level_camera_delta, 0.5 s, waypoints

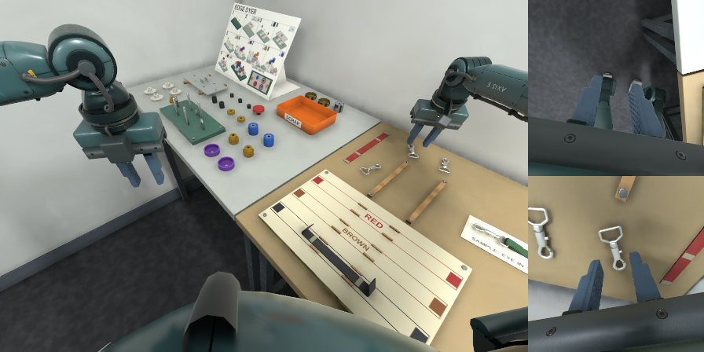R 454 401 539, 3 99 14, -96 -1 29, 32. L -218 303 293, 0 100 0, 99 0 17, 32. Base. Camera 445, 0 71 70, 100 0 0

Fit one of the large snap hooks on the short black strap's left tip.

R500533501500500500500 L500500500 B500500500
